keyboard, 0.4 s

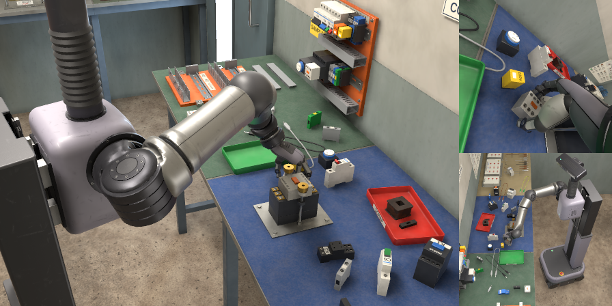R 161 767 1036, 0 100 0, 94 0 -35, 53, tips 13 7 104, 20 72 105, 5 72 105, -8 34 56. Base. Camera 792, 0 55 83, 100 0 0

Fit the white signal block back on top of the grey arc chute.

> x8 thumb 0 6 0 index 0 -5 0 middle 0 -5 0
